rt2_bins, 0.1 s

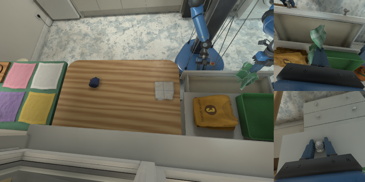R 395 -147 33, 72 -1 -69, 1 100 0, 34. L 509 55 289, 26 -2 -97, 7 100 0, 3. Base. Camera 904 -535 1028, -31 -14 -94, -7 99 -12

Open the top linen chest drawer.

0 127 128 128 128 128 128 255 128 128 128 128 128 128 243 128 128 128
